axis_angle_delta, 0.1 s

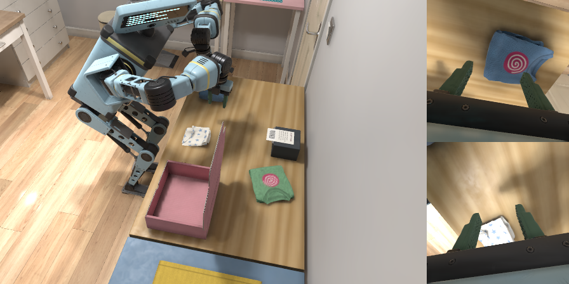R 517 -175 900, -2 0 -100, 98 -19 -2, 57. L 434 -4 916, 14 2 -99, 4 100 3, 79. Base. Camera 670 -1309 1813, -10 69 -71, 98 18 4

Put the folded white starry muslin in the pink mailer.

right position: -0.5 -1.0 0.0; rotation: -0.05 -0.09 0.99 9.4
left position: 0.1 0.3 0.1; rotation: -0.61 0.76 -0.22 1.3
